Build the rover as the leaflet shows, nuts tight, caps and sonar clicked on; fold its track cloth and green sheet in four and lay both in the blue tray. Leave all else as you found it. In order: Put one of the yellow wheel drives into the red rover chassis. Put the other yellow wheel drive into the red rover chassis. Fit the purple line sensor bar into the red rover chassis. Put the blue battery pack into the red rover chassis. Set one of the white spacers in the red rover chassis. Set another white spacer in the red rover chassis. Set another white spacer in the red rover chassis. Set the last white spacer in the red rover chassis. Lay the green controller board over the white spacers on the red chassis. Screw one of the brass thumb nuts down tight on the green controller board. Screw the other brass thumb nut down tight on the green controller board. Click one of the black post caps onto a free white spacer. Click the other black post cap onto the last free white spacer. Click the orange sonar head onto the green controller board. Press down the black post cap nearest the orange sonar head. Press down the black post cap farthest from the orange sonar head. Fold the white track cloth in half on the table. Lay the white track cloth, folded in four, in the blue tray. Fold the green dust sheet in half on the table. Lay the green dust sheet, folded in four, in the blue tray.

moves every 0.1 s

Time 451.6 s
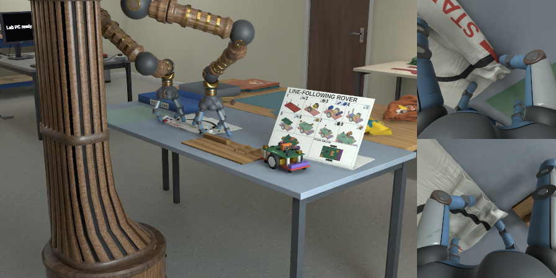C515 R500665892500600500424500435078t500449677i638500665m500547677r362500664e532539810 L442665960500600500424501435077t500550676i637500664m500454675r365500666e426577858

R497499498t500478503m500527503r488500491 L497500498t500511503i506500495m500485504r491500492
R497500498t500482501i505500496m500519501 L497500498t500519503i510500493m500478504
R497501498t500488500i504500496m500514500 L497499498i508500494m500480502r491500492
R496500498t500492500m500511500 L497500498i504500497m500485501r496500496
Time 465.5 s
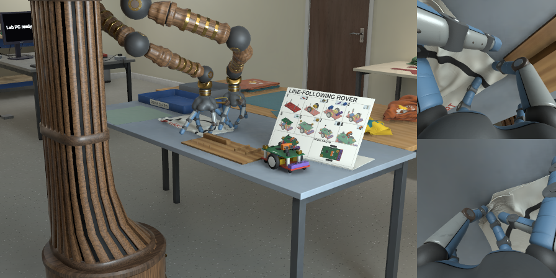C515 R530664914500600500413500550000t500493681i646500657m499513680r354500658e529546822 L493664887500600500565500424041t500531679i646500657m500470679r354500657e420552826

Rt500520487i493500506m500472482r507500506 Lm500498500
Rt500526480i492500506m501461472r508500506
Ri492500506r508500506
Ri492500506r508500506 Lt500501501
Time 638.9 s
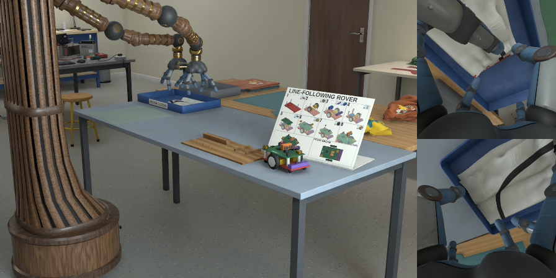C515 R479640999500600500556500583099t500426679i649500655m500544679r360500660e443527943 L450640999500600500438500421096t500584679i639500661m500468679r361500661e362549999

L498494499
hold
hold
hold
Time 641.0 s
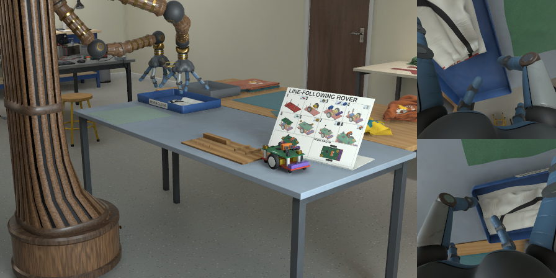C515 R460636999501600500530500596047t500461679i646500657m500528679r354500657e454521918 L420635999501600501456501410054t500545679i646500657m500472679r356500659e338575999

R474499483500490501500e504498489 L470501486499493501500t500488500
R475499483500490501500t500504498i498500502m500491496r502500501e503499489 L470500486499492501500t500488500
R474499483499490501500t500502500i500499500m501500500r501500500e502499490 L471500486499492500500t500498499m500504499
R474500482499490500500t500502499i499500500m500498499e502499491 L471500486500492500500t500493496i497500503m500514494r501500501
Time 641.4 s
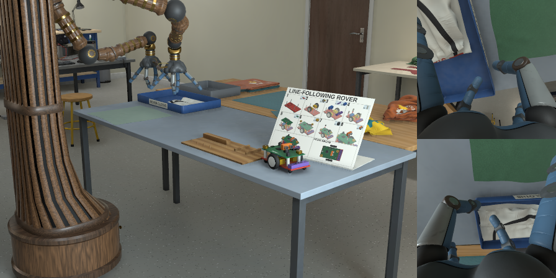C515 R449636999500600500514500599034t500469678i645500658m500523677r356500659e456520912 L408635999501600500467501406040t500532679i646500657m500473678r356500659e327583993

R474500483500490500500t500507498i498500502m500493497r503500503e502499491 L470500486500491501500t500496500i499500500m500499500r498500498
R474499483500490500500t500501501i501500499m500503501r499500499e502498491 L471500485499491501500t500494499i499500501m500504498r500500499
R474499483499490501500t500499500m500501500r499500500e501499493 L471501485499492501500t500491497i495500504m500510495r503500503
R474500483499490501500t500499502m500507503r498500498e501499494 L471501485499492500500t500500501i502500499m500495502r497500497
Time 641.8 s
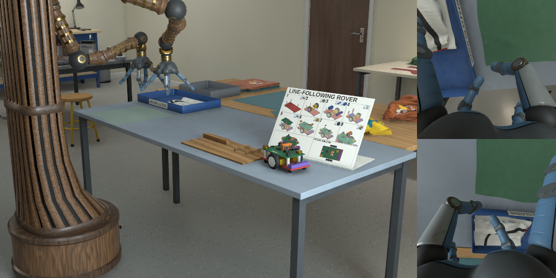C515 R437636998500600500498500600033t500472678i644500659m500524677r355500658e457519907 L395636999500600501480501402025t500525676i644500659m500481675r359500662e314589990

R474500483500490500500i503500497e501499494 L472500485499492500500t500500501i499500500m500499501r496500497
R474500483500489500500e501499495 L472500484499492501500t500504503i504500497m500489505r496500496
R474499483499490501500e501499496 L473501484499492501500r498500498
R474500482499490500500e501499497 L473501484499492500500r498500498
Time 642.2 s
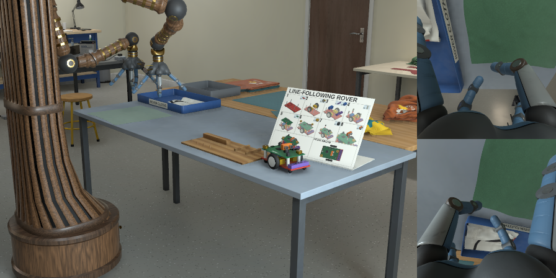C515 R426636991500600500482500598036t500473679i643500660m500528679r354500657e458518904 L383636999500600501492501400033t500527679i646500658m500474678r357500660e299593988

R474500483500490500500e501498497 L473501483499492500500r495500496
R474500483500490500500 L473500483499492500500
R475500483499491500500 L473500483499492500500r498500498
R474501482499491501500 L474501483499492501500
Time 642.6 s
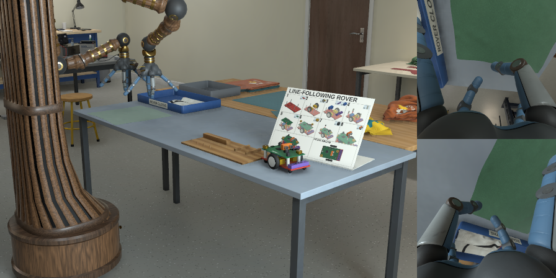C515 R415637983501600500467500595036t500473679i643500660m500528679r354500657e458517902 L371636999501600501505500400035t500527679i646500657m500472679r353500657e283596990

R474501482500491501500 L474502482499492501500
R474502481500491500500 L474502482499492500500
R474502481499490500500e500500503 L474503481500492500500
R474503481499490500500e500500504 L474503481499492500500
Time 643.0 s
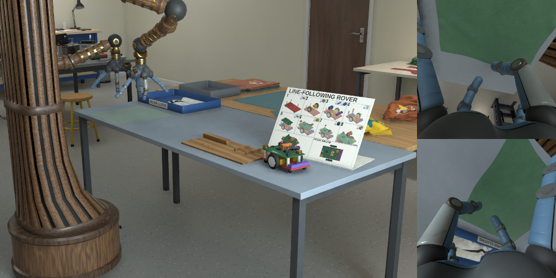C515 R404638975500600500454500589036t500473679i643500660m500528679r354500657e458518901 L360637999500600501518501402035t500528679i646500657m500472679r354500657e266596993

R474503482500491500500e499502503 L474504482499492500500
R474504481500491500500 L475505482499492500500
R475505481499491500500 L475506481499492500500e469494507
R475506481499492500500 L475506482499493500500
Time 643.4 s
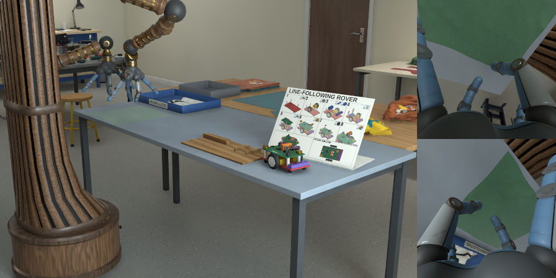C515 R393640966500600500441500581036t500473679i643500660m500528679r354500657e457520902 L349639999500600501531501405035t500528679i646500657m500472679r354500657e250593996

R476506482500492500500 L476506482499494500500
R477507482500492500500 L476507482500493500500
R477508482500493500500 L477508483500494500500
R477510483500494500500 L478510483499495500500
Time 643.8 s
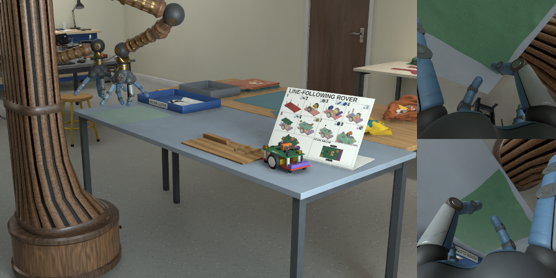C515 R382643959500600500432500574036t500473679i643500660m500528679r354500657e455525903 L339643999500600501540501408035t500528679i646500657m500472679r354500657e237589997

R479512484500494500500 L479512484499495500500e477490501
R481514486500495500500 L481514486499496500500e479490502
R483514488499496500500 L483515487499497500500e482492500
R487512490499497500500 L487513490500498500500
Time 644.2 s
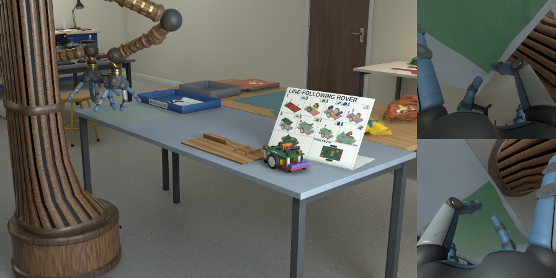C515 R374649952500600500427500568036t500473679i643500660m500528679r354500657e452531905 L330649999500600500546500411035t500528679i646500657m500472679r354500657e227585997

R492508493500498500500 L491508494500499500500
R495504496 L495504496
R498501498
hold
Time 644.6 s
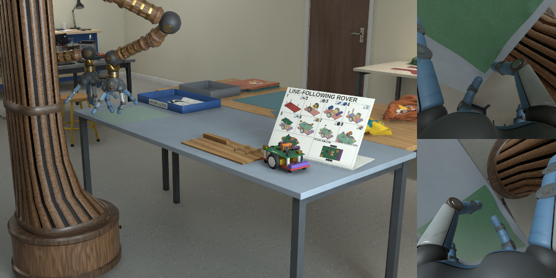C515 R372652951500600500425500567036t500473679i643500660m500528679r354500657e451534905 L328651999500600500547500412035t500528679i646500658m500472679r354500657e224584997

hold
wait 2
R500500500 L500500500
L501500500
hold
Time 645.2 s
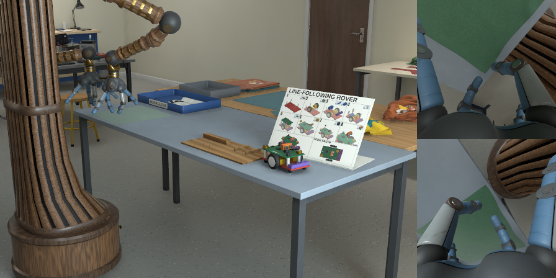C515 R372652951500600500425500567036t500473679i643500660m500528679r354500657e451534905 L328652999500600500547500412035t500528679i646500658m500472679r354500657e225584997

hold
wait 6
R500502499 L500502499
R500505498 L500505499
R500508497 L500507499
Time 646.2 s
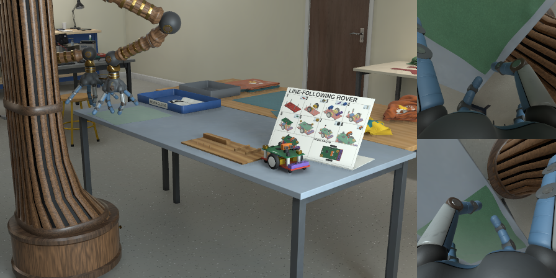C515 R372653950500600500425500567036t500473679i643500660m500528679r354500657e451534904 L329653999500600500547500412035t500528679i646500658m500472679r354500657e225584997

R500509497 L501509499
R500511497e496509492 L501512499
R500513498e494515484 L501513499
R499513498e492517481 L500513499
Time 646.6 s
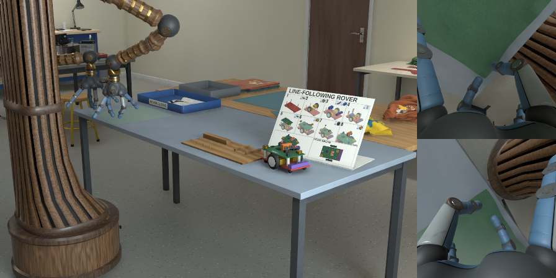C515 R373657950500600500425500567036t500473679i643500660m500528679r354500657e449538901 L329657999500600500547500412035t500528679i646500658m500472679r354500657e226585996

R499512499e491517481 L499512499
R499512499e492515483 L499512500
R499511500e493513486 L499510500
R500508500e493510489 L500508500
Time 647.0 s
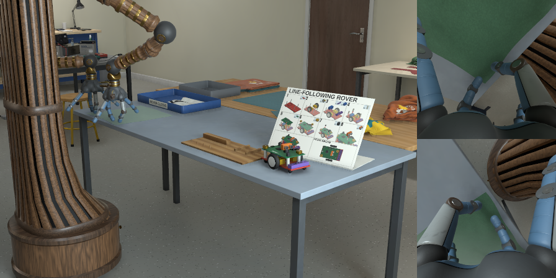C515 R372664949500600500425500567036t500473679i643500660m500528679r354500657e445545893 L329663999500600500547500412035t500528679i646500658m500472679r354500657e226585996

R500505500e495507491 L500506500
Re498504495
R499502499t500499500
Lt500501500
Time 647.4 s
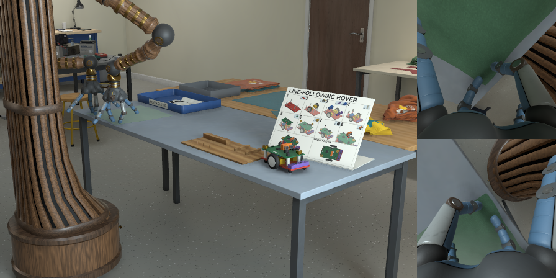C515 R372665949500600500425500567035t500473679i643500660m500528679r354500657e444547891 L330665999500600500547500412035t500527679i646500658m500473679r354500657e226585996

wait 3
Rt500498501
hold
hold
R499501500t500500501i503500497m500499501 L499501498t500499501m500501501
R498501501t500504500m500496500 L500501497t500496500m500504500
R497502501m500495500 L500500497t500496500m500504500
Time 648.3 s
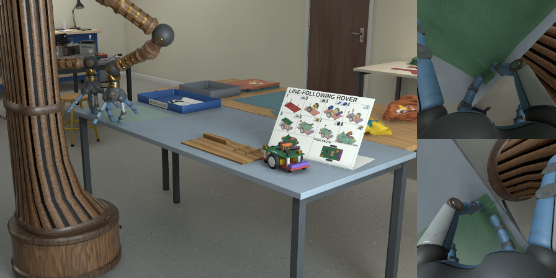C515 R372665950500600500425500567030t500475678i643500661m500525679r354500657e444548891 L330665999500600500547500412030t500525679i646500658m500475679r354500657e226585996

R497502501t500505500m500495500 L500501497t500495500m500505500
R497501501t500504501m500496501 L500501497t500496500m500504500
R497501501t500504501m500496501 L500500497t500496500m500504500
R497502501t500504500m500495500 L500501497t500496500m500504500
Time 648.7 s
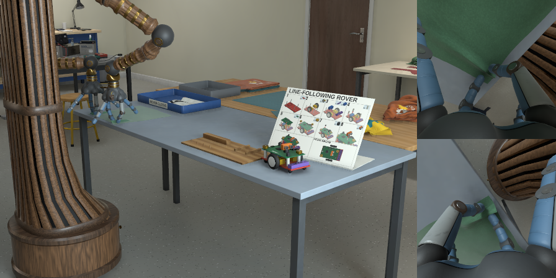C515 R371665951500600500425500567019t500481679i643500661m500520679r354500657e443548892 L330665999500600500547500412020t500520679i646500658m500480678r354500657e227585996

R497502501t500505500m500495500 L501501497t500496500m500504500
R497502501t500504500m500495500 L500500497t500496500m500504500
R498502501t500504500m500495500 L500500497t500496500m500504500
R498502501t500504500m500495500 L500501497t500496500m500504500
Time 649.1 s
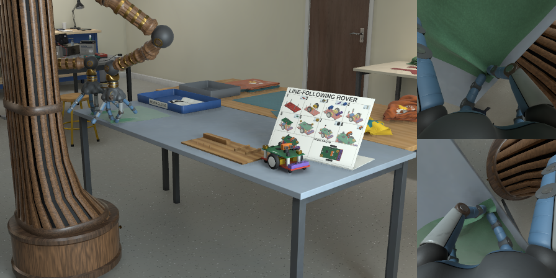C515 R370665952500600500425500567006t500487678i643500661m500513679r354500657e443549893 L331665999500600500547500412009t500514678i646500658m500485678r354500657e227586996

R498501501m500495500 L501501497t500496500m500504500
R498501501t500504501m500496501 L501500497t500496500m500504500
R498502501t500504500m500495500 L500500497t500496501m500504501
R498502500t500499500m500494502 Lt500496500m500504500
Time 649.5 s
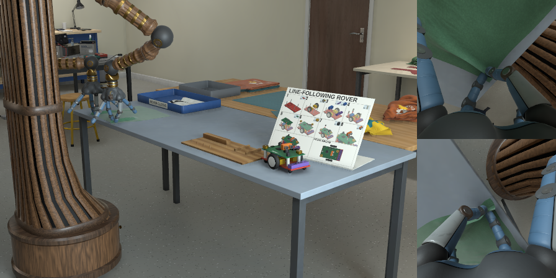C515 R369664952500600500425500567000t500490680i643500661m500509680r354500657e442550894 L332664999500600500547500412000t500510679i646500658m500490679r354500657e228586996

Rt500506497i503500497m500491496r500500501 Lt500495500m500505500
Rt500517490i500501500m500479485r504500504 Lt500493500m500506501
Rt500528483i496500503m500470474r508500506 Lt500494497i499500501m500508496r501500501
Rt500528482i493500505m500465471r508500506 Lt500482489i496500504m500525485r506500505
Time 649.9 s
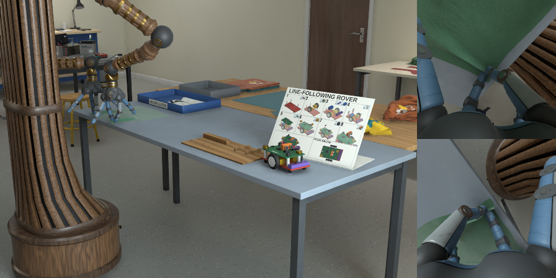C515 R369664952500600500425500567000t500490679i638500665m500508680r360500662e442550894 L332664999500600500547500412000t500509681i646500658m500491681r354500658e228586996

Ri493500505r508500506 Lt500472481i493500506m500538475r507500506
Ri496500503r508500506 Lt500470480i491500507m500541472r508500506
Ri499500500r508500505 Li491500507r508500506
Ri501500499r508500505 Li494500505r508500506
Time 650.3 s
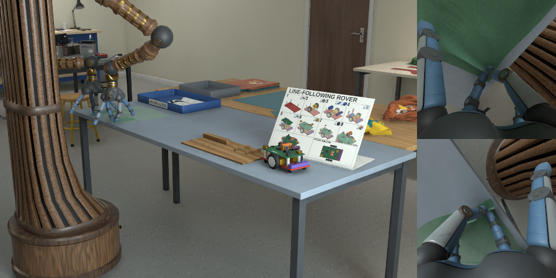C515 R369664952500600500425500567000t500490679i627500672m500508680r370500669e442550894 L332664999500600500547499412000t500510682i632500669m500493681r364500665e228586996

Ri501500499r508500505 Li497500502m500539471r508500505
Rr508500505 Lr508500505
Rr509500505 Li498500501r508500505
Rr509500504 Li497500502r508500505
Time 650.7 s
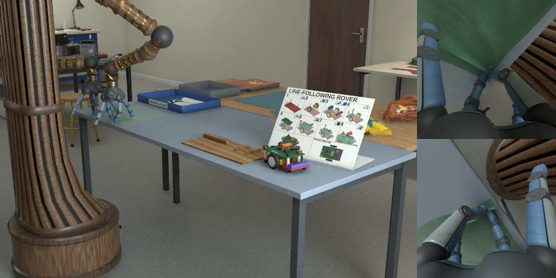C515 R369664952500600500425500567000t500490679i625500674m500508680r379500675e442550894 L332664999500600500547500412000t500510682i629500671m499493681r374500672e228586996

Li496500502r509500505
Rr504500502 Li496500502r507500504
Lr505500502
Li496500502r504500501
R500502500 Li496500502r503500501
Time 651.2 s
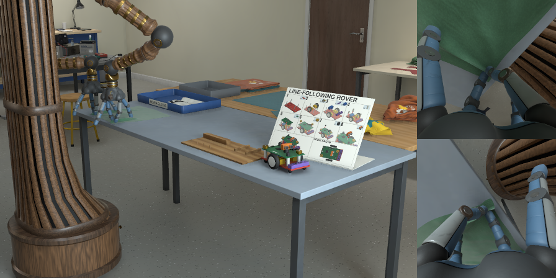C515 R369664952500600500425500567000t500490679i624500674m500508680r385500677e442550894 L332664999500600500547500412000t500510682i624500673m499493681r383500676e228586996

R500499500 L499500500i496500502e501500503
R500496500 L499496501i496500502e501500503
R500492500 L500492500e501500501
R500489500 L500489500i497500501e502500500
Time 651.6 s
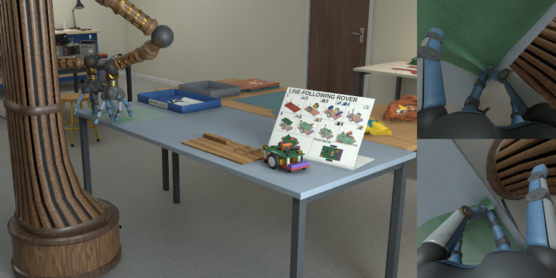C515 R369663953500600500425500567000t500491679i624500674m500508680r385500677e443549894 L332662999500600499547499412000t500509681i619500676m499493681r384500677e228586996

R500487500 L501488501e503501501
R500487501 L501487501i498500501
R501487501 L502486501i498500501
R502487502 L501486502
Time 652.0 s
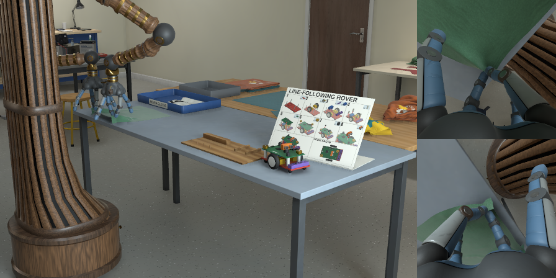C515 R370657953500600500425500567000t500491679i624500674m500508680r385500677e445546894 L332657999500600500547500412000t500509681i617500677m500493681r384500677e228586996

R503487503 L502487502i499500500
R502487502 L502488502
R502489502 L503489502
R503491502 L502490501
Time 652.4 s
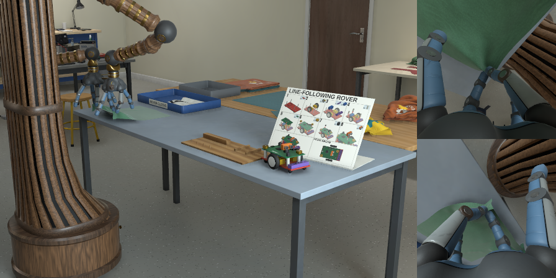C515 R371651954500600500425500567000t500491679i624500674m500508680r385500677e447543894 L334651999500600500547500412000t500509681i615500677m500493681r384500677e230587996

R502493502 L501493501
R501495501 L500496501
L500498500
hold
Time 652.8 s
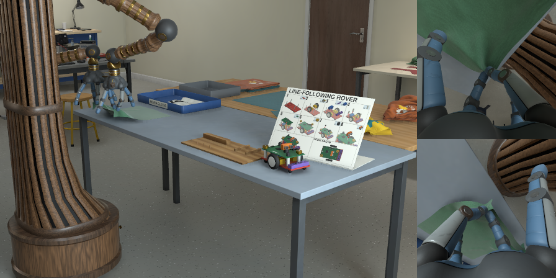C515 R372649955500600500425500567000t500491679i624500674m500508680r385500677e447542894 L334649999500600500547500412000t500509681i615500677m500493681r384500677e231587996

hold
R499500500
hold
R499499500 L499499500
R499496499e500496500 L499496500e501496503
R499491499e500491499 L499491500e501491503
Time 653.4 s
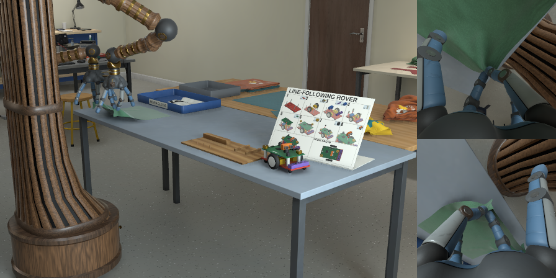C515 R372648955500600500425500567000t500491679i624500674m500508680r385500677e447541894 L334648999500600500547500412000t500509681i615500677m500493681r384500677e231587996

R499486500e500485500 L499486499e501486501
R499481500e500481500 L499481499e501482499
R499477499e501478500 L499477500e501480499
R499474499e502477500 L499474500e502480500
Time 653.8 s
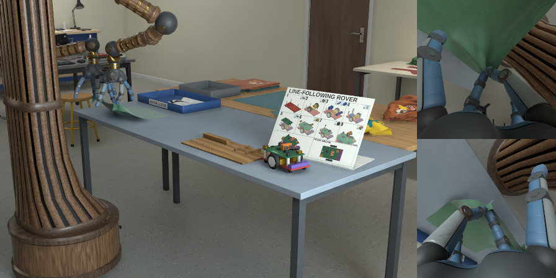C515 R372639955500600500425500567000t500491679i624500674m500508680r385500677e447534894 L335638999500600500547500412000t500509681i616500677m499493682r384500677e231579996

R499477500e501478500 L499477500e502481500
R499480500e500480500 L499480500e501481500
R499480500e500480500 L499481499m501542469e501481500
R499479499e501479500 L499480500e501481499
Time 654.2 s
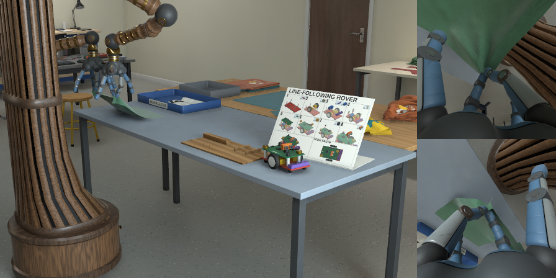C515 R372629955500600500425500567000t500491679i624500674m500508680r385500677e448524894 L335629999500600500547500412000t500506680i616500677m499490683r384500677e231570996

R500480499e500480500 L499481500e501481499
R499480499e500480500 L499480499e501481500
R499481499e500480500 L499480499e501481500
R499481500e500480500 L499480500e501481500
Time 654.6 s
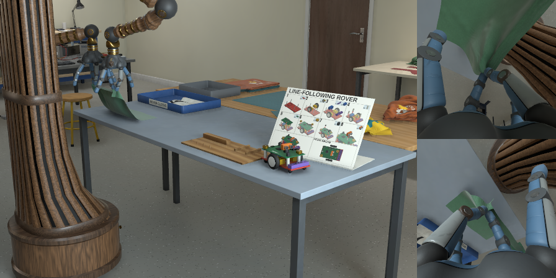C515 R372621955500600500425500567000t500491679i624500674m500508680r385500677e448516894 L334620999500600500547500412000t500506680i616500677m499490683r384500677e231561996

R499480500e500480500 L499480500e502481500
R499479499e501479500 L499480500e502481500
R499480499e501479500 L499480499e501481500
R499481500e500480500 L499481499e501481500
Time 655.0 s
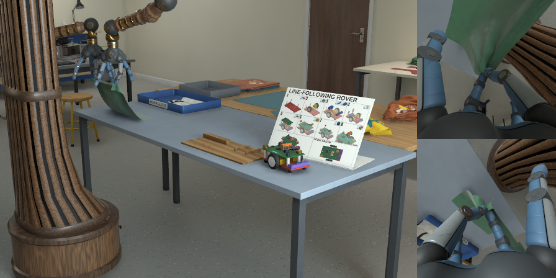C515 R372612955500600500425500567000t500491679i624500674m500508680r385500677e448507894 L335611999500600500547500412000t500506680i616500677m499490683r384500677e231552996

R499481500e500480500 L499481500e501481500
R499480499e500480500 L499480500e501481500
R499480499e500480500 L499479500e501481500
R499481499e500480500 L499481499e501481500
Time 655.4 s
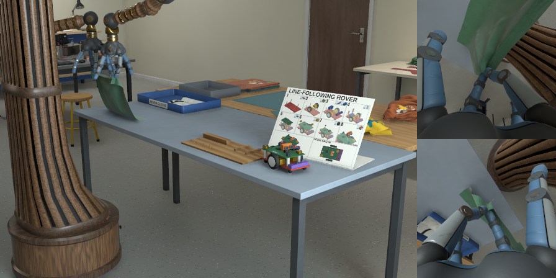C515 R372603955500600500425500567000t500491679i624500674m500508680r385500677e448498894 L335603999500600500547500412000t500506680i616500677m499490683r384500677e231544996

R499484500e499481500 L499485499e501481500
R499489500e499486500 L499490500e501484500
Re499493500 L499495500e501492500
Le501499500
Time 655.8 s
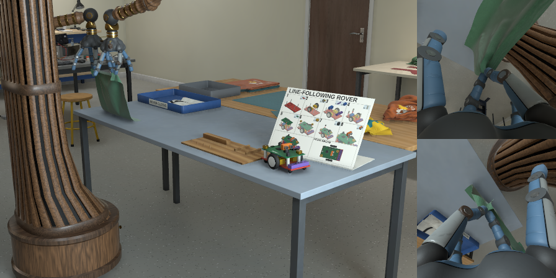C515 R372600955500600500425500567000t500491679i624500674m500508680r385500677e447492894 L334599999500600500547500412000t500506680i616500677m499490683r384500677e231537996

hold
hold
hold
R501496500 L500496500
R503492502 L502492502500499500500
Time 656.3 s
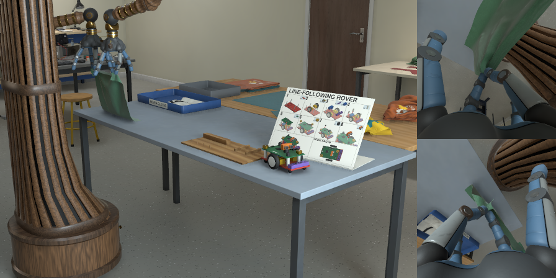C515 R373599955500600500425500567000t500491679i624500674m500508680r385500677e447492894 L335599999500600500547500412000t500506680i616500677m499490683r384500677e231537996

R506489505 L505489504
R508487506500499500500 L507487505
R510486508 L508486506
R510485508 L509485507
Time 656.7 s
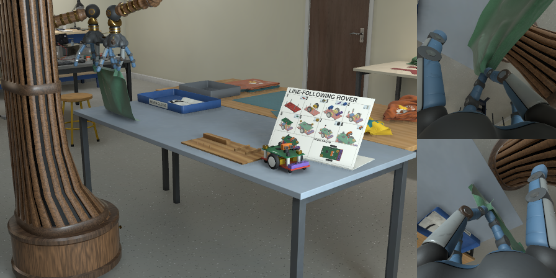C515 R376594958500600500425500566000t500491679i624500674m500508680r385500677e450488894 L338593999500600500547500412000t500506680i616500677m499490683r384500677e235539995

R511484509 L510485508501499500500
R512485509500499500500 L510485508
R511487510 L510486508500499500500
R512487510 L510487509
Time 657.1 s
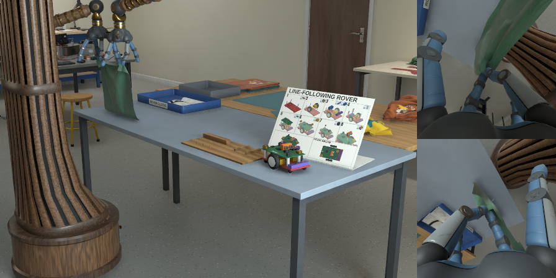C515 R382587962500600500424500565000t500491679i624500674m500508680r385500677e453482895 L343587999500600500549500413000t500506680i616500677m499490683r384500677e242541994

R513487511500499500500 L511487510e521505501
R513488511 L512488510501499500500
R512490510 L511490509
R510491510 L509491508
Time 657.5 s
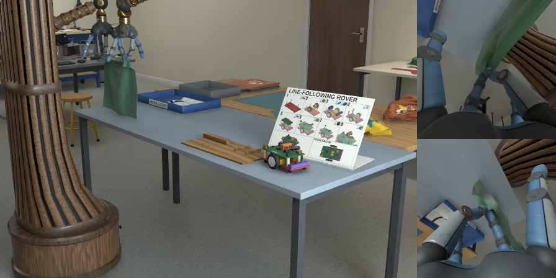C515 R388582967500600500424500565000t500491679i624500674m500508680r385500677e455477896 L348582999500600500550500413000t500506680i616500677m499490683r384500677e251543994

R508493507500499499500 L507493507e515503504
R505495505 L505495505500499500500e511501509
R502497503 L502498502e506500506
hold
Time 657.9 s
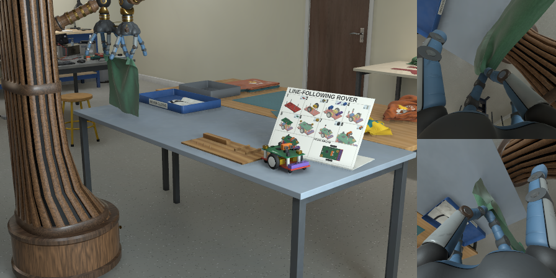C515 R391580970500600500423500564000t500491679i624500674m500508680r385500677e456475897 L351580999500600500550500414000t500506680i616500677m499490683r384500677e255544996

hold
hold
hold
hold
